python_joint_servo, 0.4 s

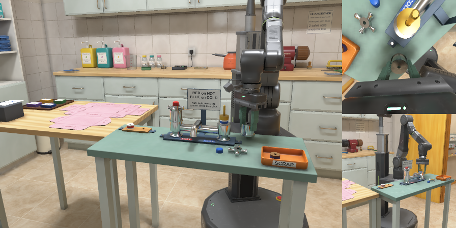R joints 23 18 106 0 57 46, 362 -201 869, 0 0 -100, -93 -36 0, 43. Torso joints 328. Camera 1239 -562 1175, -96 10 -27, 11 99 -3
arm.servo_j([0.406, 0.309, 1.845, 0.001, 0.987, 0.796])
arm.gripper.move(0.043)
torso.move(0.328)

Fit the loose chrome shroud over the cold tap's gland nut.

arm.servo_j([0.479, 0.234, 1.648, 0.001, 1.259, 0.723])
arm.gripper.move(0.032)
